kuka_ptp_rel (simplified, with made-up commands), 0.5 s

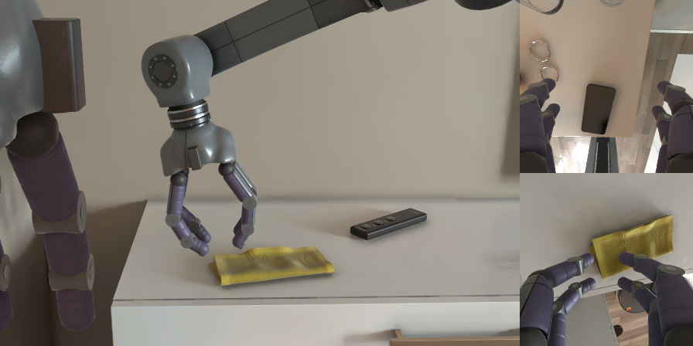R joints -53 117 10 54 -51 78 -26, 524 -695 66, -23 3 -97, -97 4 23, 36, tips 22 -28 176, 22 28 176, -22 28 176, -22 -28 176. L joints 102 24 -89 77 -81 98 -36, 617 -13 276, 0 0 -100, 0 -100 0, 151, tips 22 88 176, 22 -88 176, -22 -88 176, -22 88 176. Torso joints 560. Camera 513 212 444, -5 -95 -29, -100 5 1

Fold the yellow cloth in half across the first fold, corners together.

R: PTP_REL {A1 -1.96, A2 0.21, A3 0.72, A4 3.51, A5 -3.43, A6 -6.69, A7 -10.79}
R: GRIP(36.1)
L: PTP_REL {A1 0.02, A2 0.02, A3 0.01, A4 0.07, A5 0.00, A6 0.00, A7 0.05}
